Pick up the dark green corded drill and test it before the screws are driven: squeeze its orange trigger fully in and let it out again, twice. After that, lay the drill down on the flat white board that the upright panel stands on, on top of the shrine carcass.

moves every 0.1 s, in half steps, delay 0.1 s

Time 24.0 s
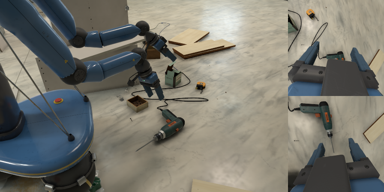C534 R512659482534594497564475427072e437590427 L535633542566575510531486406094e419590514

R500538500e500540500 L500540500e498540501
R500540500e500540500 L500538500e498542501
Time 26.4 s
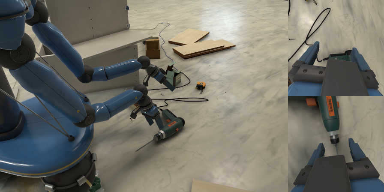C534 R512705482534594498563475427072e436640427 L535679542566575510531486406094e420639514

R502508499
R505516496
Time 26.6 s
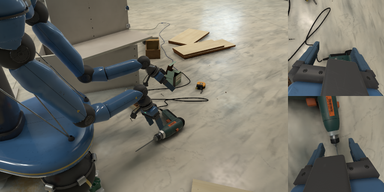C534 R512705482534594498564475427072e436640427 L535679542565575510531486406094e420639514

R509530495
R512540497
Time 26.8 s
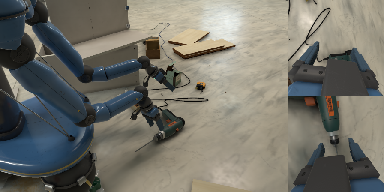C534 R513708482534594497564475427072e437640427 L535679542565575510531486406094e420639514

R512548497
R508550498
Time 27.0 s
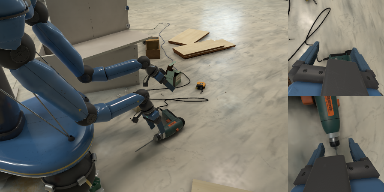C534 R514711481534594497564475427072e438639428 L535679542565575510531486406094e420639514

R506548498
R504544501
